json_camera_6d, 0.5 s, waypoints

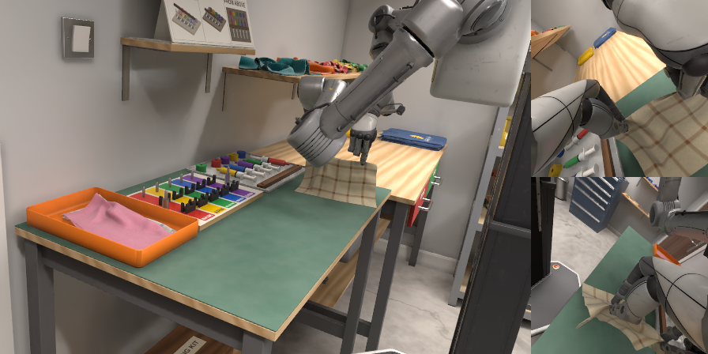R 289 -45 1344, -11 95 30, -44 22 -87, 0, tips 15 31 134, 20 42 131, 7 49 68, -11 47 60. L 175 -75 1421, -11 95 30, -45 22 -86, 0, tips 17 -40 135, 18 -54 135, 7 -48 68, -11 -46 60. Base. Camera 434, 11 -95 -29
{"right": {"position": [0.289, -0.045, 1.344], "rotation": [0.889, 0.227, -0.398, -0.444, 0.218, -0.869], "gripper": 0.000, "thumb": [0.015, 0.031, 0.134], "index": [0.020, 0.042, 0.131], "middle": [0.007, 0.049, 0.068], "ring": [-0.011, 0.047, 0.060]}, "left": {"position": [0.175, -0.075, 1.421], "rotation": [0.884, 0.229, -0.408, -0.455, 0.219, -0.863], "gripper": 0.000, "thumb": [0.017, -0.040, 0.135], "index": [0.018, -0.054, 0.135], "middle": [0.007, -0.048, 0.068], "ring": [-0.011, -0.046, 0.060]}, "base": [0.000, 0.000, 0.000]}

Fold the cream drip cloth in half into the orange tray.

{"right": {"position": [0.278, -0.080, 1.307], "rotation": [0.890, 0.226, -0.397, -0.444, 0.219, -0.869], "gripper": 0.000, "thumb": [0.018, 0.060, 0.123], "index": [0.024, 0.026, 0.121], "middle": [0.007, 0.048, 0.068], "ring": [-0.011, 0.047, 0.060]}, "left": {"position": [0.160, -0.115, 1.379], "rotation": [0.883, 0.227, -0.410, -0.456, 0.216, -0.863], "gripper": 0.000, "thumb": [0.021, -0.070, 0.121], "index": [0.024, -0.025, 0.119], "middle": [0.007, -0.048, 0.068], "ring": [-0.011, -0.045, 0.061]}, "base": [0.000, 0.000, 0.000]}
